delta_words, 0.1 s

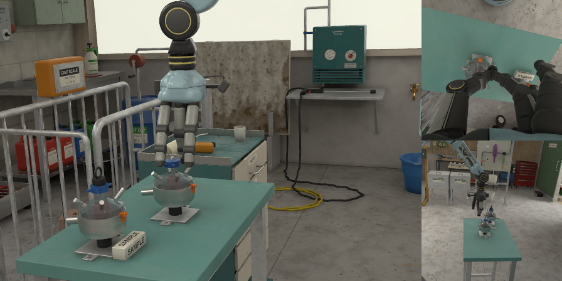R -66 281 1173, 0 100 0, -20 0 -98, 0, tips 0 -11 175, 30 96 176, 0 7 177, -30 101 174. Camera 1302, -1 22 98, 100 4 0

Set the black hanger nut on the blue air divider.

R left 24 up 16 away 35 ccw 17t500507497i500499500m500489495r500496501
